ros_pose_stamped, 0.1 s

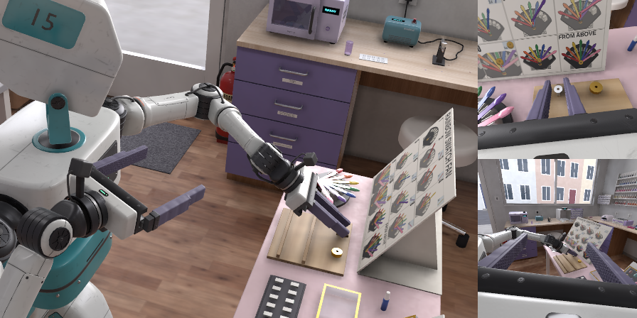R 326 -83 350, 39 92 -7, 91 -40 -12, 128. L 645 304 34, 81 4 -59, 5 -100 0, 27. Base. Camera 625 -940 963, -17 83 -53, 96 26 9
right_pose: {position: {x: 0.3262, y: -0.0828, z: 0.3502}, orientation: {x: -0.633, y: -0.366, z: -0.545, w: 0.410}}
right_gripper: {position: 0.1280}
left_pose: {position: {x: 0.6452, y: 0.3042, z: 0.0343}, orientation: {x: -0.891, y: -0.024, z: -0.453, w: 0.013}}
left_gripper: {position: 0.0267}
base: {forward: 0.0000, left: 0.0000, turn_left: 0.000}

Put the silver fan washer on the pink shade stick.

right_pose: {position: {x: 0.3262, y: -0.0828, z: 0.3503}, orientation: {x: -0.633, y: -0.366, z: -0.545, w: 0.410}}
left_pose: {position: {x: 0.6455, y: 0.3043, z: 0.0324}, orientation: {x: -0.891, y: -0.024, z: -0.453, w: 0.012}}
